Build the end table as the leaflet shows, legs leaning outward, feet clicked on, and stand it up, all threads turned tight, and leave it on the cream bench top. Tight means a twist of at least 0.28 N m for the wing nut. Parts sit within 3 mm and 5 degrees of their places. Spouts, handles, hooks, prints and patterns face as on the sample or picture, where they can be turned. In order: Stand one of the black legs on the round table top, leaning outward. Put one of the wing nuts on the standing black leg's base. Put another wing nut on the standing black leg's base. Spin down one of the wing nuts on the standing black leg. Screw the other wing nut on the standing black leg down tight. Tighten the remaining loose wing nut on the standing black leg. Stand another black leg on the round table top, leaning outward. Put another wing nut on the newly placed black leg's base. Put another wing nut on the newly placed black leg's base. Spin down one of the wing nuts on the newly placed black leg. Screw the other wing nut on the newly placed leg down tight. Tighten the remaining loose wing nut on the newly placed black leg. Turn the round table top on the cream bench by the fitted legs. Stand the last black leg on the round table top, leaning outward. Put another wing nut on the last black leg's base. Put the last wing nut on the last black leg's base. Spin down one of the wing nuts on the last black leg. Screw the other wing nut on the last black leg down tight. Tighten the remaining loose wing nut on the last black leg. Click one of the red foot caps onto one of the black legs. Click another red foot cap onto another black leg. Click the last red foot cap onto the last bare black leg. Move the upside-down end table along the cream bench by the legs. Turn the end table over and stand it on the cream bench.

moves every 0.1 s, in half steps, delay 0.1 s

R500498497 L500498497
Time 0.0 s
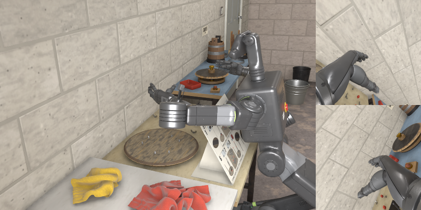C522 R589627728402483490490500599096t515488623i521606624m504606625r487607622l472604602e672695667 L500626629505483598600505495096t515512623i521394624m504394625r487393622l472396602e507614511

R502494499 L502494499
R503482498e497490500 L503482498e504502492
R503468498501500502500e496478501 L503468498501500502500e507498490
R503454498e494464499 L502452496e513488487
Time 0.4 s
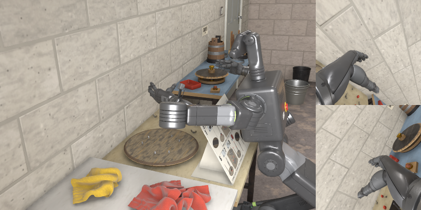C522 R590623727402482490490499599096t515488623i521606624m504606625r487607622l472604602e671693668 L501622629506482598600505495096t515512623i521394624m504394625r487393622l472396602e508614510

R503448498e497456502 L502446496e514474489
R500438497e496450511 L503436498e517466489
R500440497e496452511 L502440499500500500500e515464491
R499446498e496454505 L499448498e515464493
